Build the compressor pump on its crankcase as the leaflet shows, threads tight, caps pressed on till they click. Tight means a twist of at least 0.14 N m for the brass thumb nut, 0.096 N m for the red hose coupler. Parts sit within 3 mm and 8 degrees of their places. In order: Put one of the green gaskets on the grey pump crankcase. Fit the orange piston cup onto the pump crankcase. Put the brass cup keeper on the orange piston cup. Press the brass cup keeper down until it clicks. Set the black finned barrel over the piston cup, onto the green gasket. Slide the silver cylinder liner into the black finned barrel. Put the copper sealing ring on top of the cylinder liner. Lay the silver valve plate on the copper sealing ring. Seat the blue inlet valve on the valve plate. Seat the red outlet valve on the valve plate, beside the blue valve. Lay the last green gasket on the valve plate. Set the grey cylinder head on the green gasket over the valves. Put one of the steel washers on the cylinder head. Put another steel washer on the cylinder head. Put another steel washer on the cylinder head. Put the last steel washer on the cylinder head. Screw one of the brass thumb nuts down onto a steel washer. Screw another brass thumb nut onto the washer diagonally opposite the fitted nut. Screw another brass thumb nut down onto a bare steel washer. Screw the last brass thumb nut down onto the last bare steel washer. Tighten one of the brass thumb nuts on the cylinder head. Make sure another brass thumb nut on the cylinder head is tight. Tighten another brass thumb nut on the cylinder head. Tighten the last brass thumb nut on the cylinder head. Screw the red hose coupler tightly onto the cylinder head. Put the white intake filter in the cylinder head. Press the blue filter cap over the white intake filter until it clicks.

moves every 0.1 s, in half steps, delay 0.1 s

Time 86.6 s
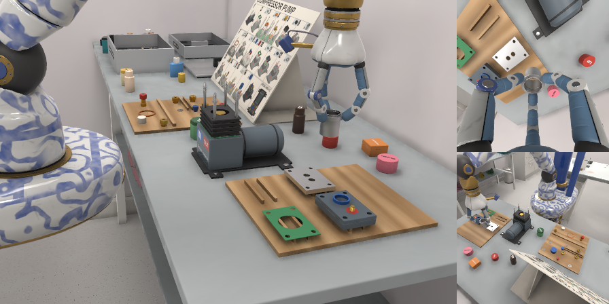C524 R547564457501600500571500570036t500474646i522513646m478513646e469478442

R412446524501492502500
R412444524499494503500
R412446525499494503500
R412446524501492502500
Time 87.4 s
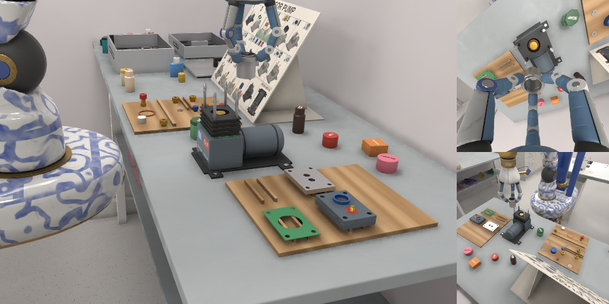C524 R507542467501600499563500578035t500475646i522513646m478513646e432460441

R473564508
R493566503
R498546501
R498522501
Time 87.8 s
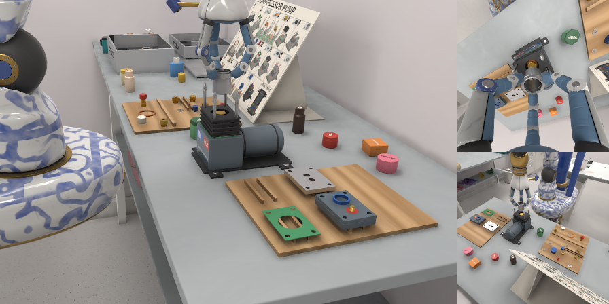C524 R499553469500600499561501579035t500475646i522513646m478513646e429459441

hold
hold
hold
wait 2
R499504498
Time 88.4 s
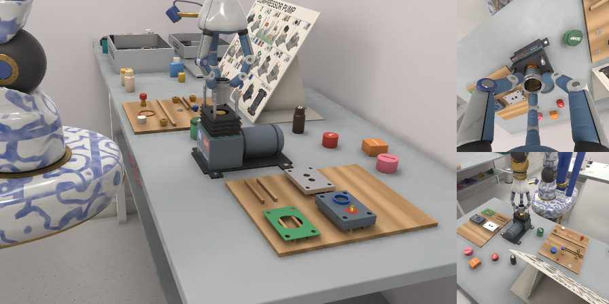C524 R498556470500600499561500579035t500475646i522513646m478513646e430459441

R501508497
R501508497
R498508496
R498508496
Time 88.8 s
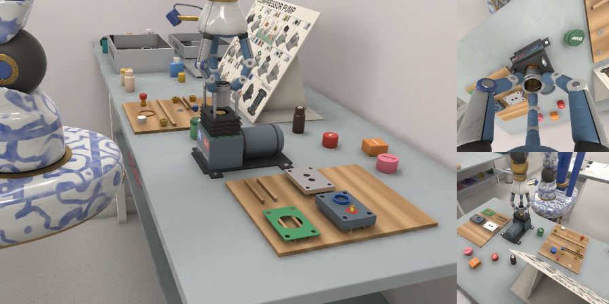C524 R498557469500600499561501579035t500475646i522513646m478513646e430459441

R499508498
R500508500
R500508500
R500508500
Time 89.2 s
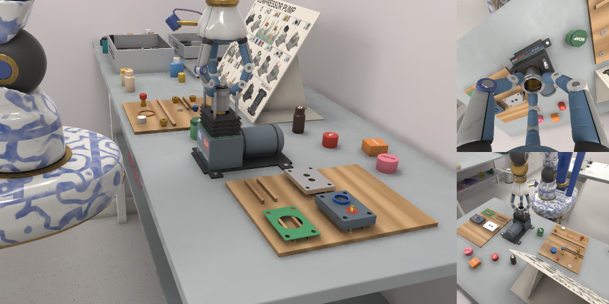C524 R498560469500600499561501579035t500475646i522513646m478513646e431460441

R500508500
R500506500
R500506500
R500498500
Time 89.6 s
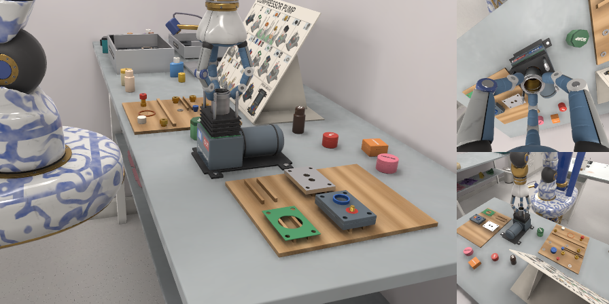C524 R498561469500600499561500579035t500475646i522513646m478513646e432460441

hold
R500500500
hold
Ri480489490m519488491
hold
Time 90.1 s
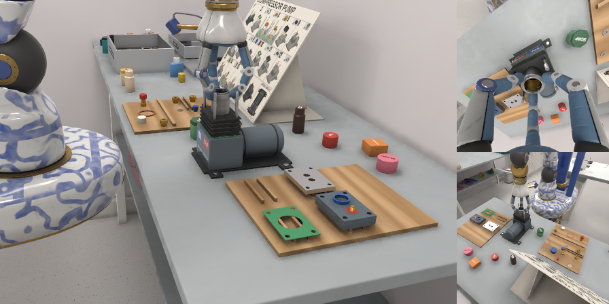C524 R498561469500600499561500579035t500474646i523513646m478513646e432460441

hold
hold
R499500498503500501500m521488490
hold
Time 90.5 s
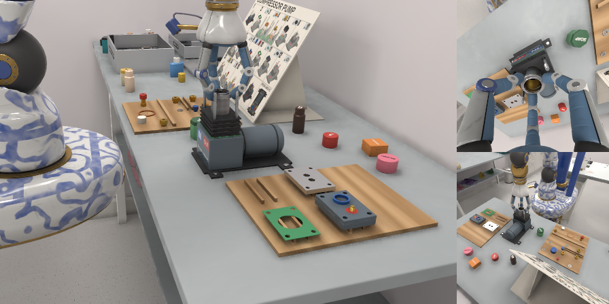C524 R498561469500600500561500579035t500475646i522513646m477513646e432460441

R501500497
R502500499
R503500501
R501500502
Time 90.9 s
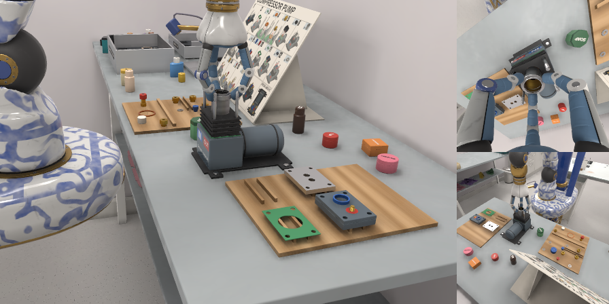C524 R498561469500600500561500579035t500475646i522513646m477513646e432460441

R499498503
hold
R498500501
R497500499
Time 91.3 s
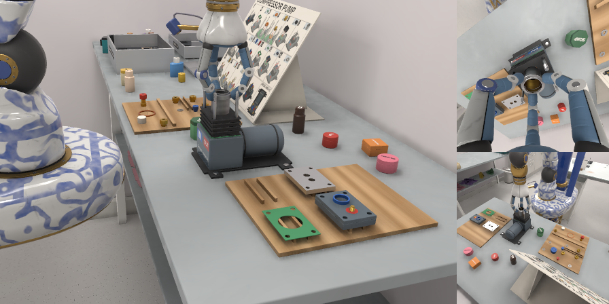C524 R498561469500600500561500579035t500475646i522513646m477513647e432460441

R497500497
R498498496
R501498497
R503500497i481487490
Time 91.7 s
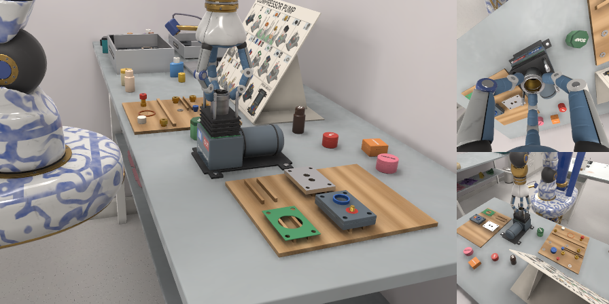C524 R498561469500600500561500579035t500475646i522513646m477513646e432460441

R504500498
hold
R503498501
hold
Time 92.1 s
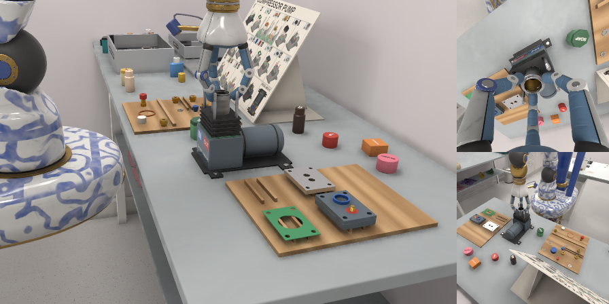C524 R498561468500600500561500579035t500474646i522513646m478513646e432460441

R501500502
hold
hold
hold
R500500500
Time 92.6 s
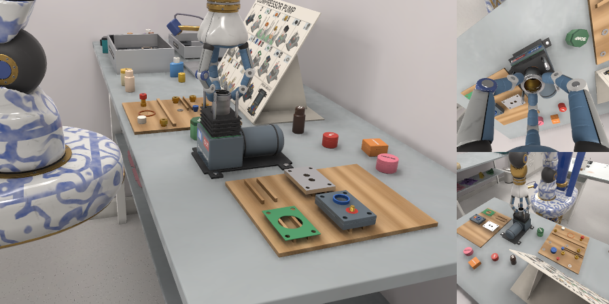C524 R499562469500600500561500579035t500474646i522513646m478513646e432460441

R500502500
R499504498500498500500
R499504498
R500504500
hold
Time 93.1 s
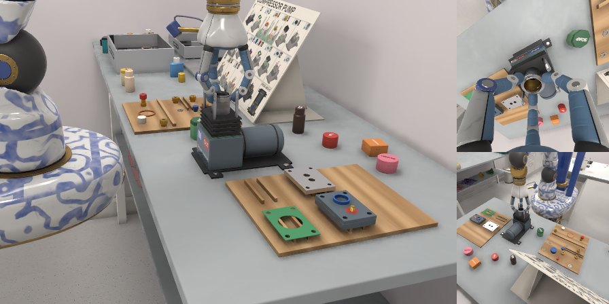C524 R498562469500600500561500580035t500474646i522513646m478513646e433460441

hold
R500500500
R500510500
R500522500
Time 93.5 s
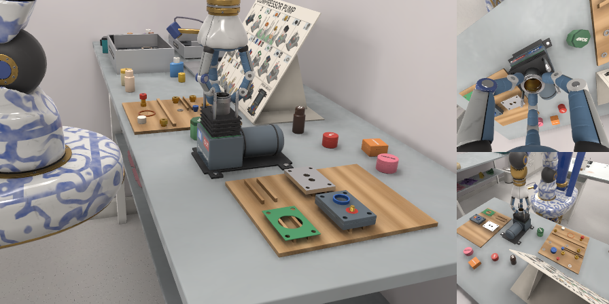C524 R499563469500600500561500580035t500474646i522513646m478513646e433460441

R500524500
R500520500
R499510498
hold
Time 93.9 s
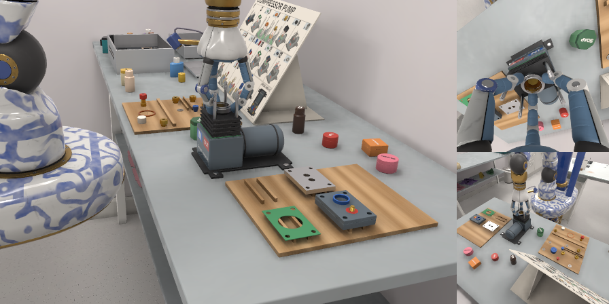C524 R498568469499600500561500580035t500474646i522513646m478513646e436461442

R500500500
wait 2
Rt500512496i485491493m516491493
Rt500504499i495497498m506497498
Rt500499500i501500500m499500500
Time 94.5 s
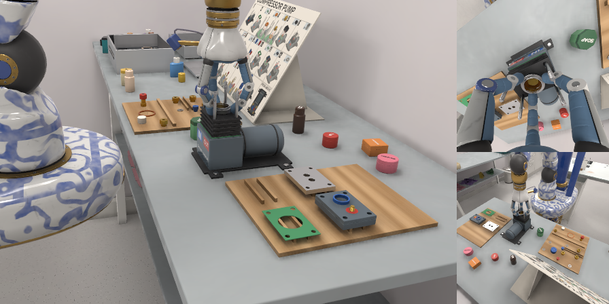C524 R498568469500600500561500579035t500474646i522513646m478513646e436461442

Rt500499500i501501500m499501500
Rt500498500i501501500m498501500
Rt500498500i501501500m498501500
Rt500495500i504502500m495503500
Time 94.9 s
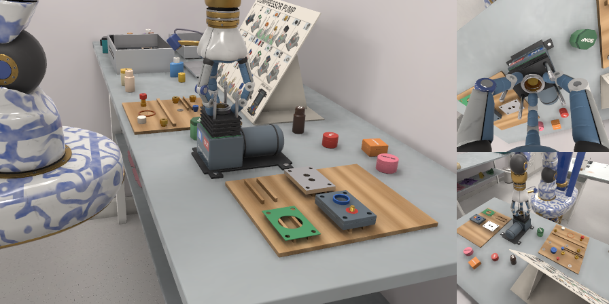C524 R498568469500600500561500580040t500472647i525514646m476514647e436461442

Rt500494500i504502500m494503500
Rt500494500i503502500m494503500
Rt500495500
Rm497502500
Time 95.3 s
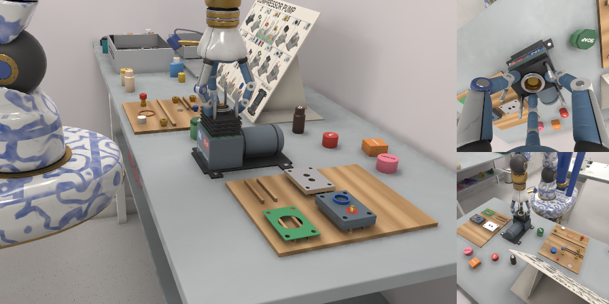C524 R498568469500600500561500580050t500467647i528516647m472516647e436461442

Rt500501500
R500496500i497498499m502499499
R500482500t500509498i489494497m512493497
R500468500i491495497m511494497
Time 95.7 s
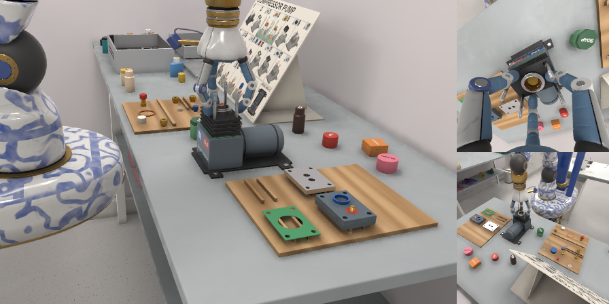C524 R498567469500600500561500580051t500466647i527516646m470517646e435461442

R499454498t500500501i503502501m499500501
R502444499t500496501
R500452500
R500466500t500498500m497502501
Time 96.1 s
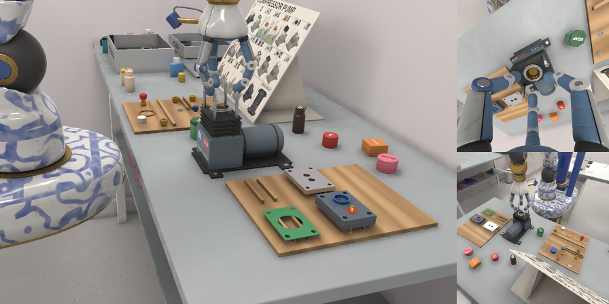C524 R498557469500600500561500580046t500468646i526515646m473515646e431459441

R500482500
hold
hold
hold
R489488514500494500500t500504500i496497500m505498500
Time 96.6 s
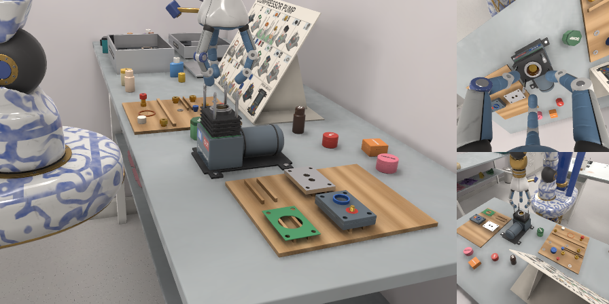C524 R498554469500600500561500580050t500467646i528516647m471516647e429459441

R476476533500484500500
R460474551500476500500t500504500i496497500m505497500
R449482563500470500500i497499499m503498499
R446506569500466500500t500507498i491495497m509495497
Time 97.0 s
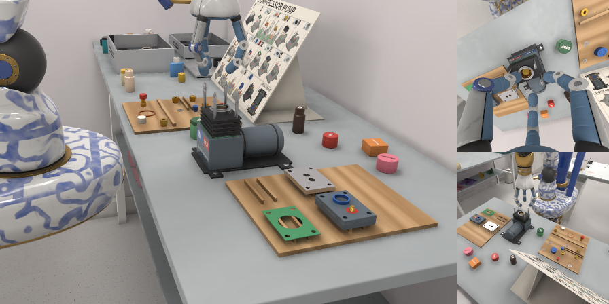C524 R493550475500600500552500586041t500471646i525514647m476514647e425459441

R445532573500464500500t500501500i498499499m502498499
R445544573501464502500t500506498i491495497m509495497
R443546572501464502500t500498502i504502502m496502502
R443546572500464500500t500499501
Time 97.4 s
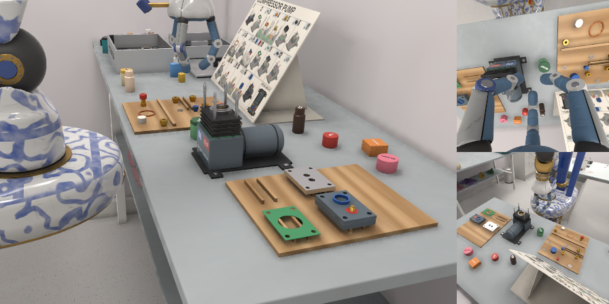C524 R482554489500600500530500595031t500474646i520511645m481511645e424459443

R444546574502464499500
R444546574503464501500t500499500
R445546571503464501500
R445546571502464499500
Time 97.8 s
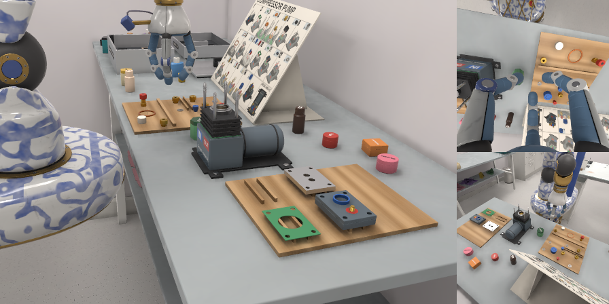C524 R469564505500600499503501600036t500474647i523513647m478513647e430460449

R443546572500464500500
R446544571501466502500
R452540564503470501500
R462530548502476499500
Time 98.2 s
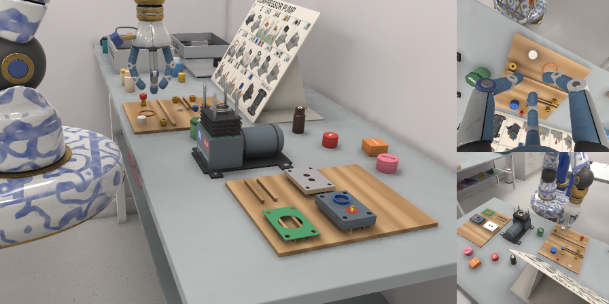C524 R455576523500600499472501596038t500473647i523513647m477513647e437464460

R473522532502484499500
R488510517503492501500
R497502503
hold
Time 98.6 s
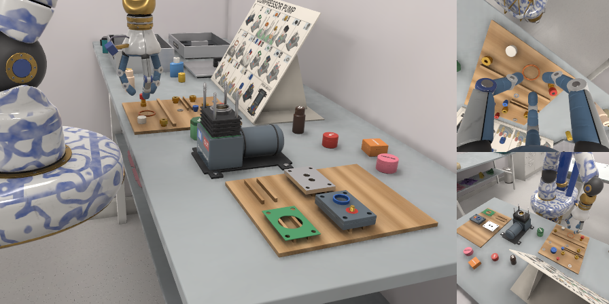C524 R449581530500600500459500591038t500473647i523513647m477513647e440468467

R500500500500500500500
R503502501
R507510501
R512522501
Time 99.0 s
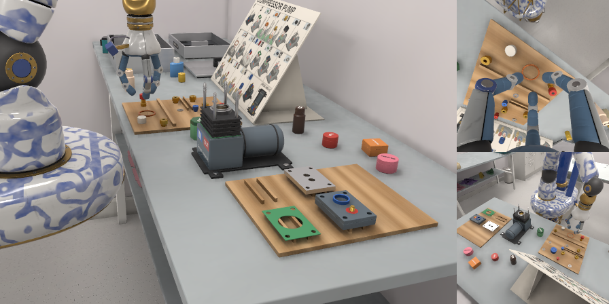C524 R449581531500600500459500591038t500473647i523513647m477513647e440468467

R509534500
R504540498
R500536500
R500528500
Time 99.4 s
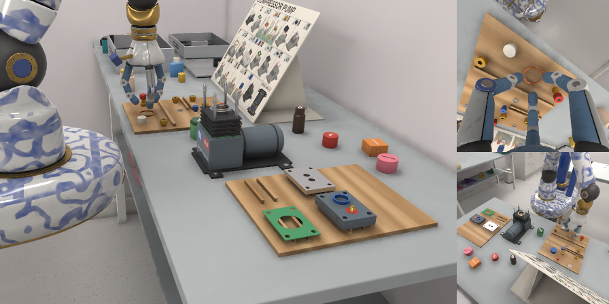C524 R451587531500600500459500591038t500473647i523513647m477513647e443471470

R500514500
hold
R499500498
hold
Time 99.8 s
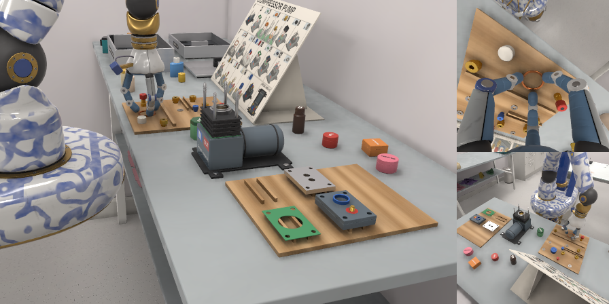C524 R451592531500600500459500591038t500473647i523513647m477513647e445472472

R500500500
hold
R500502500
hold
R500502500
R500502500
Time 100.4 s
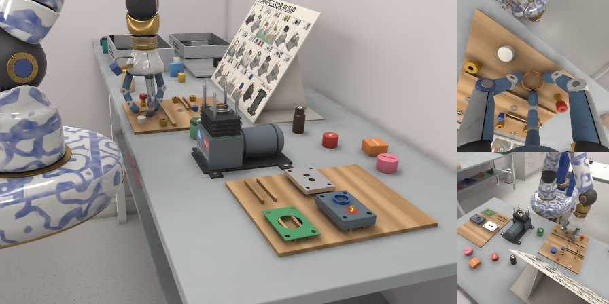C524 R451592531500600500459500591038t500473647i523513647m477513647e445472473

R500502500
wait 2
Rt500505500i495498500m505497500
Rt500511500i490495500m510494500
R500502500499500498500t500512500i489494500m511494500
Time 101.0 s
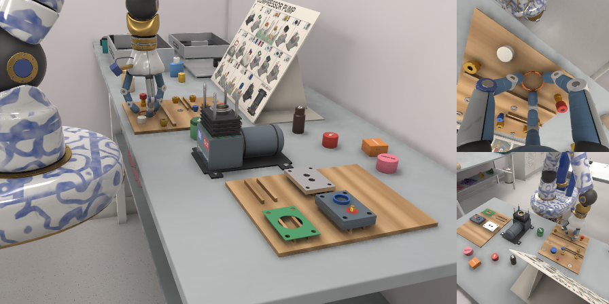C524 R450592531500600500459500591035t500475647i523513647m478513647e445472473

Rt500502500i497498499m504498499
Rt500504497i493496496m507496496
Rt500508495i489494493m511494493
Ri488493494m513493494
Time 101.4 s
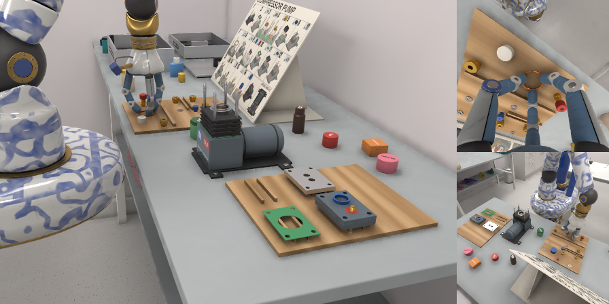C524 R450592531500600500459500591027t500479647i520511647m481510648e444472473

Rt500509496i487493494m513493494
R501504497498498501500
hold
hold
R499494498
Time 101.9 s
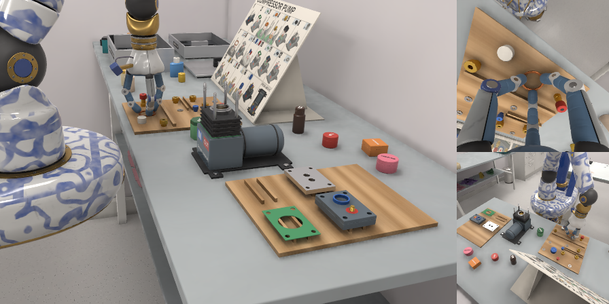C524 R451592531500600500458500591027t500479646i520511647m481510647e445472473

R499482498
R500468500
R505458496500502500500
R518450476500514500500
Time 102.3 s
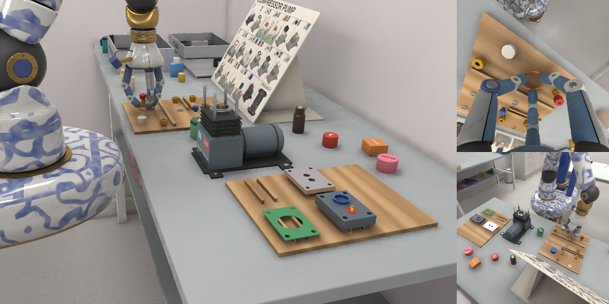C524 R451587531500600500459500591027t500479646i520511647m481510647e443471471

R534444454500526500500
R546446437500536500500
R553450428498540501500
R556452424498542501500
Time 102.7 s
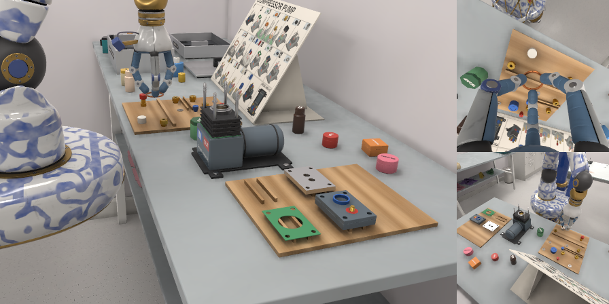C524 R459576520500600500479500598027t500479646i520511647m481510647e438465460

R557452423500542500500
R557452423500544500500
R556452424498544501500
R556452424498542501500
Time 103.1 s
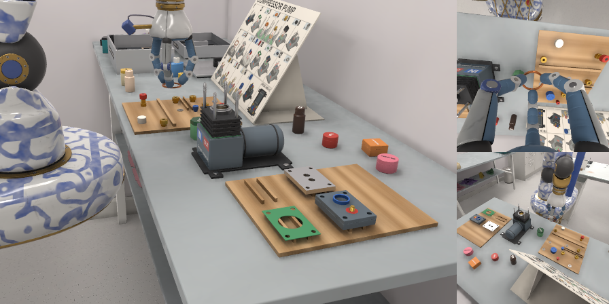C524 R470566505500600501509499600027t500479646i520511647m481510647e430460448

R556452426497542499500
R556452424497542499500
R557454423497542499500
R559460423498544501500
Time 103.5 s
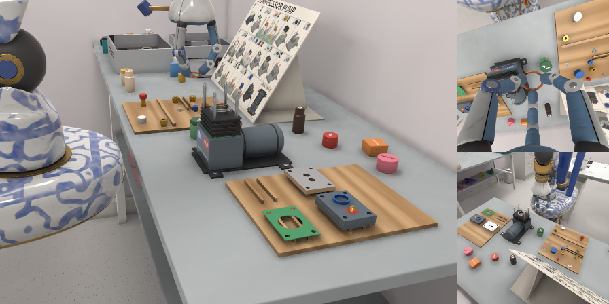C524 R484554486500600500544500590027t500479646i520511647m481511647e424459443

R557472423498544501500
R551504433499538498500
R538532448499530498500
R522542470497516499500
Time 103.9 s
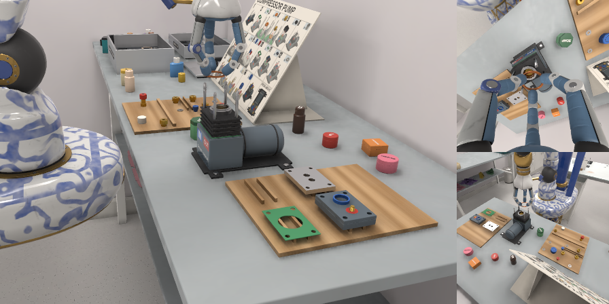C524 R495550472500600500567500574027t500479646i520511647m481511647e426459441

R507540490
R500522500
hold
hold
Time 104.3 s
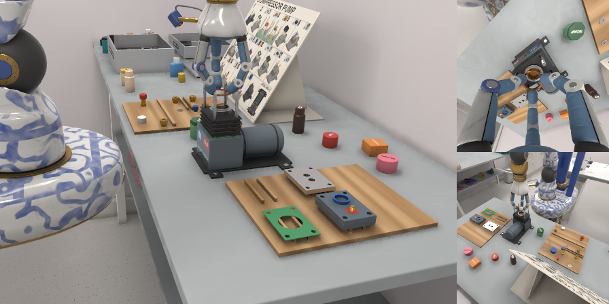C524 R498558468500600499572501569027t500479646i520511647m481511647e430459441

R503514501502500505500
R507526501505500511500
R509528500503500512500
R504522500502500510500
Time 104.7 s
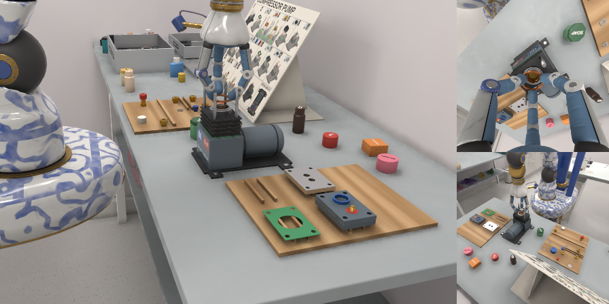C524 R499562468494600501572503569027t500479646i520511647m481511647e434460442

R503514501
R502508499
R500504500
R498504501
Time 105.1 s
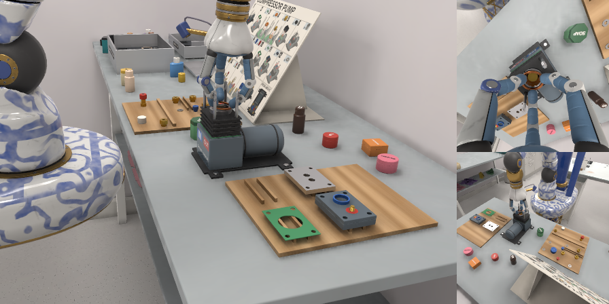C524 R499565469491600502572505569027t500479646i520511647m481511647e439461442

hold
R498500501
R496500502
R496500502
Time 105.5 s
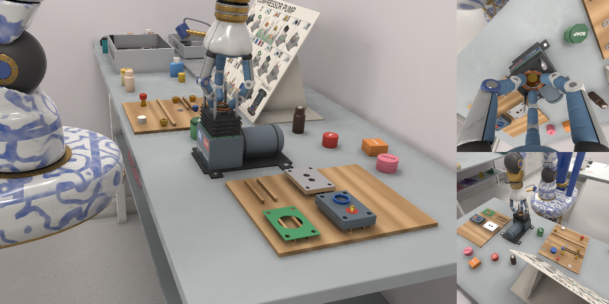C524 R499565469491600502572505569027t500479646i520511647m481511647e439461442

R496500500500500496500
R496502500499500492500
R496502502497500488500
R498500501498500490500
